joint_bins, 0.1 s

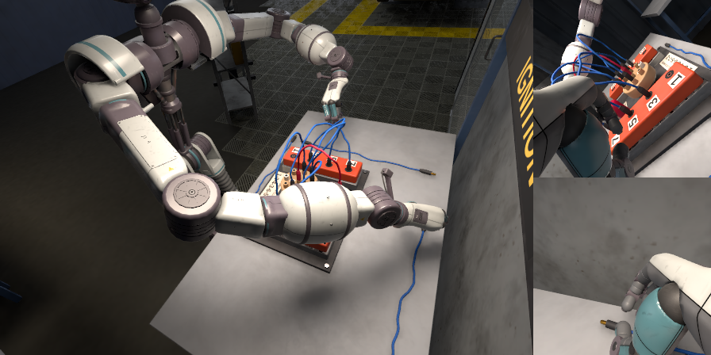R joints 81 26 -94 66 74 -23 56, 888 16 84, 0 57 -82, 100 4 3, 7, tips 24 39 133, 27 77 135, 8 55 93. L joints 32 77 -38 115 120 -46 -85, 523 299 162, 32 -25 -91, 2 97 -26, 6, tips 24 -39 133, 26 -77 135, 9 -54 93. Torso joints 562. Base. Camera 800 -596 807, -43 57 -70, 87 48 -14

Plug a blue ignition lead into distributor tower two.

127 123 124 120 119 126 138 15 128 128 128 128 128 128 128 128 128 128 128 128 128 128 128 128 13 128 128 128 128 128 128 128 128 128 128 128 128 128
